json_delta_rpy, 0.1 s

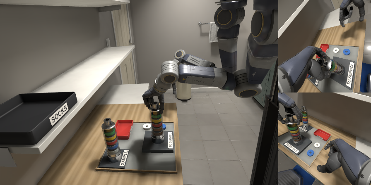R 374 -267 181, -9 41 -91, 98 21 0, 44, tips 15 7 125, 16 87 126, 6 44 74, -10 40 66, -21 39 60. L 423 -28 208, 0 0 -100, -72 70 0, 52, tips 14 -13 124, 24 -80 125, 6 -81 125, -10 -41 57, -22 -41 52. Base. Camera 346 735 632, 18 -90 -40, -98 -15 -10

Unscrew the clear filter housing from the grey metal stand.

{"left": {"position": {"x": 0.9, "y": 0.3, "z": 0.0}, "rotation": {"roll": 0.0, "pitch": 0.1, "yaw": 10.9}, "grip": 0.39, "little": {"little_x": -0.6, "little_y": -1.7, "little_z": -1.4}}}
